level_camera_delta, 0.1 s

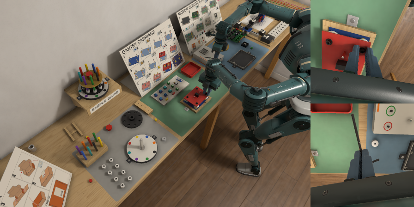R 363 969 1120, 0 100 0, 49 0 87, 3. L 288 1034 900, -1 100 0, 75 1 -66, 14. Base. Camera 1946, 0 78 62, 100 0 0

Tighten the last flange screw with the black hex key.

R500500500500500500497 L500500499500442501500 B500500500
